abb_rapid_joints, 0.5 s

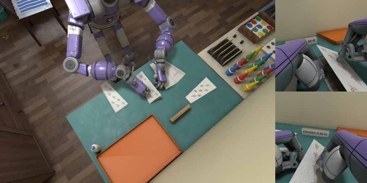R joints 95 37 -75 101 25 -42 85, 625 0 35, 22 53 -82, 96 2 27, 0, tips 21 44 80, 18 46 124, 6 44 75, -10 40 66. L joints 71 35 -46 102 27 -44 62, 625 52 13, 26 -53 -81, -96 -3 -30, 0, tips 21 -44 80, 17 -49 124, 7 -44 74, -10 -40 66. Torso joints 305. Base. Camera 937 -250 1021, -32 17 -93, 46 89 1
T_ROB_R: MoveAbsJ [94.6,37.0,-75.1,101.1,24.7,-41.9,85.3], vmax, fine, tool0;
T_ROB_R: g_MoveTo 0.0;
T_ROB_R: Set_thumb [21.3,43.7,80.3];
T_ROB_R: Set_index [17.7,45.7,123.7];
T_ROB_R: Set_middle [5.8,44.0,74.8];
T_ROB_R: Set_ring [-10.0,40.4,66.1];
T_ROB_L: MoveAbsJ [70.8,35.1,-46.3,102.1,26.6,-43.8,61.7], vmax, fine, tool0;
T_ROB_L: g_MoveTo 0.0;
T_ROB_L: Set_thumb [21.3,-43.7,80.4];
T_ROB_L: Set_index [17.3,-48.7,124.1];
T_ROB_L: Set_middle [6.6,-43.5,74.2];
T_ROB_L: Set_ring [-9.8,-39.9,66.1];
Set_torso [304.6];
Set_base [0.0,0.0,0.0];

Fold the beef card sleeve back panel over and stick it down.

T_ROB_R: MoveAbsJ [93.3,35.8,-74.9,100.1,22.9,-41.5,85.7], vmax, fine, tool0;
T_ROB_R: Set_thumb [21.3,44.1,80.3];
T_ROB_R: Set_index [16.7,49.7,124.8];
T_ROB_R: Set_middle [5.8,43.7,75.0];
T_ROB_R: Set_ring [-9.8,40.2,66.8];
T_ROB_L: MoveAbsJ [72.5,38.7,-46.9,104.8,29.8,-45.6,62.4], vmax, fine, tool0;
T_ROB_L: Set_thumb [21.7,-44.4,80.7];
T_ROB_L: Set_index [18.1,-42.5,122.4];
T_ROB_L: Set_middle [6.6,-43.5,74.1];
T_ROB_L: Set_ring [-9.9,-40.0,66.3];
